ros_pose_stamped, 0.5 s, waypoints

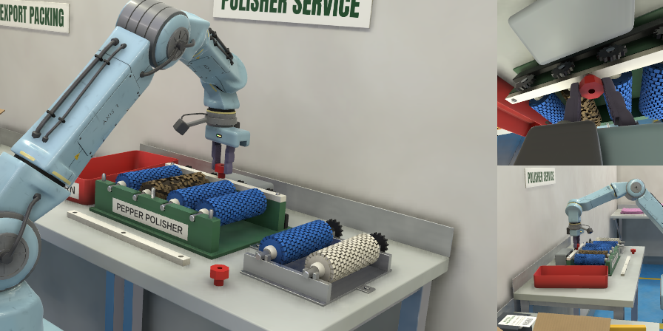R 625 87 100, 0 0 -100, -14 -99 0, 30. Camera -361 -811 404, 75 62 -22, 65 -76 7
pose: {position: {x: 0.6250, y: 0.0875, z: 0.1000}, orientation: {x: -0.997, y: 0.072, z: 0.000, w: 0.001}}
gripper: {position: 0.0302}

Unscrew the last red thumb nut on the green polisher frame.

pose: {position: {x: 0.6108, y: 0.0808, z: 0.1001}, orientation: {x: -0.895, y: -0.447, z: -0.003, w: 0.003}}
gripper: {position: 0.0014}
